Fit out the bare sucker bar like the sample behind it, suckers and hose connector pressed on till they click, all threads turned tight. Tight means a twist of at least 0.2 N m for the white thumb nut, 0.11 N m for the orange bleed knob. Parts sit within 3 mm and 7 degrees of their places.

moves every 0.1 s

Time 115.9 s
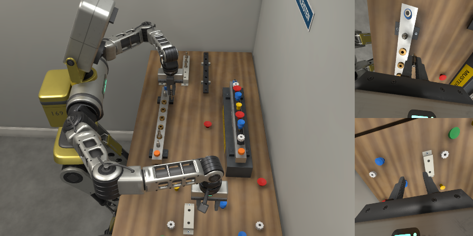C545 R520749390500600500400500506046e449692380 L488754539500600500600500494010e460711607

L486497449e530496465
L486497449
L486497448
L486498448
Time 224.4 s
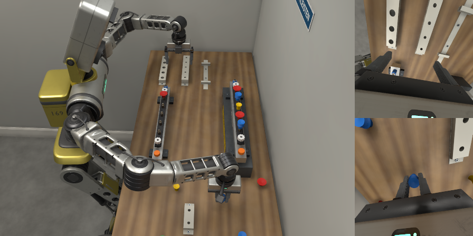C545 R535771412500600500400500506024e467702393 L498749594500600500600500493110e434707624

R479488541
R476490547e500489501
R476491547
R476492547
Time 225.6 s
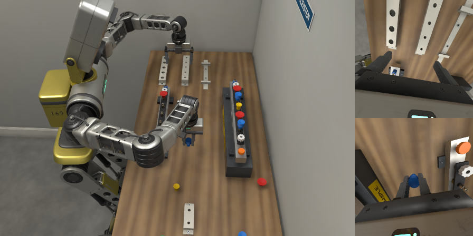C545 R505759471500600500400500506024e476691407 L498749594500600500600500493110e434707624

R476491547
R476491547
R476491548e511490538
R476491547e509489541
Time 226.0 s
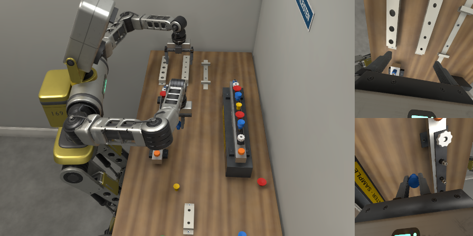C545 R495755492500600500400500506024e481688422 L498749594500600500600500493110e434707624

R476491547
R477491547
R477492547
R478494545
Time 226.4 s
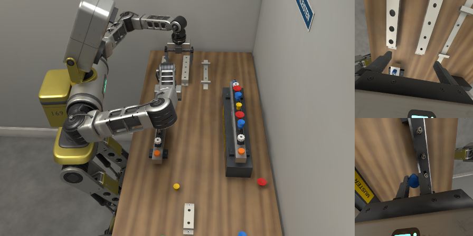C545 R485751512500600500400500506024e484685441 L498749594500600500600500493110e434707624

R479496540
R485501528
R492505516
R497505507
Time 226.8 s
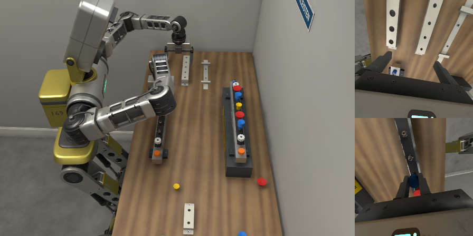C545 R478751525500600500400500506024e483685454 L498749594500600500600500493110e434707624

hold
hold
hold
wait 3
R501501503500500500490
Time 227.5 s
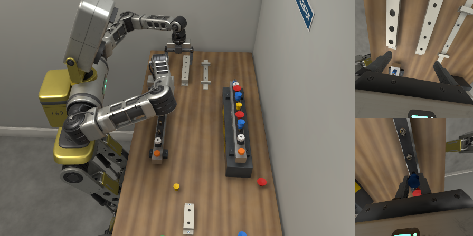C545 R478752525500600500400500506026e483685454 L498749594500600500600500493110e434707624

R502502506
R501503505
R501503502
R500507500
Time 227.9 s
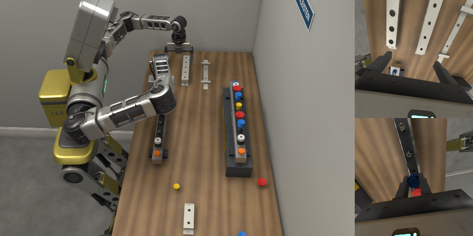C545 R479753527500600500400500506026e483686456 L498749594500600500600500493110e434707624

R500510500
R499507500
R500503500
R500501500
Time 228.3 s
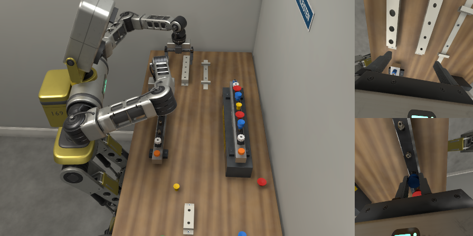C545 R479756527500600500400500506026e483687456 L498749594500600500600500493110e434707624

hold
R500502500
R500506500
R500511500
R500515500
R500517500
R500518500
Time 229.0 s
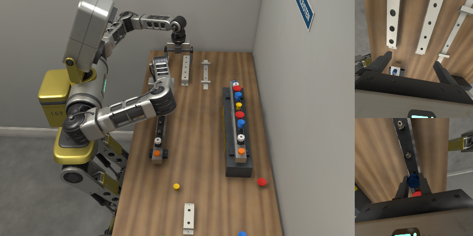C545 R479756527500600501400500506026e484687456 L497749593500600500600500493110e434707624

R500516500 L501501501
R500509499
R500501499
R500498500
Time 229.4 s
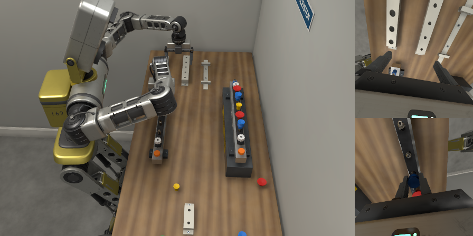C545 R479756527500600500400500506026e484687456 L498749594500600500600500493110e434707624

R500497500
hold
hold
R500497500500500500513
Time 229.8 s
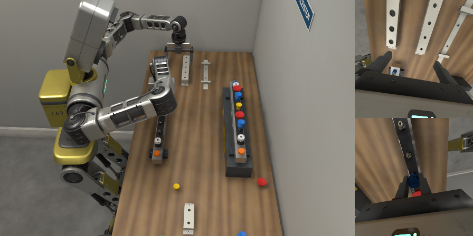C545 R479756527500600500400500506029e483687456 L498749594500600500600500493110e434707624

hold
hold
hold
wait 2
R500489500
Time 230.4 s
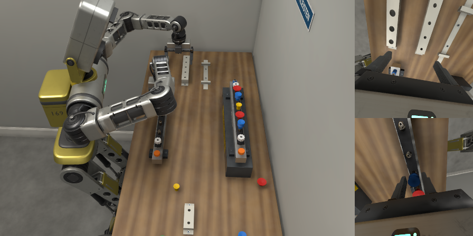C545 R479755527500600500400500506039e483687456 L498749594500600500600500493110e434707624

R500478499500500500503
R501476493
R502481485
R504489471e500490472
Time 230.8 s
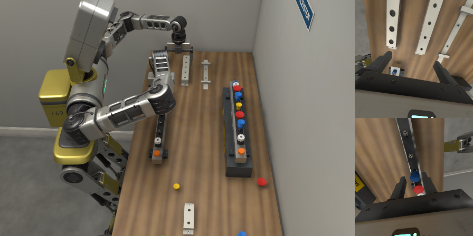C545 R479746524500600500400500506042e483683452 L498749594500600500600500493110e434707624

R507496459
R508504452
R508508449
R508510449
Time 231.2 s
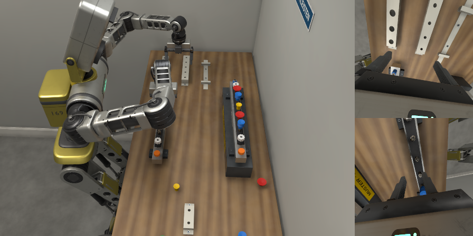C545 R482746505500600501400500506042e482682433 L498749594500600500600500493110e434707624

R508511449
R508511449
R508510449
R508510449e479507454
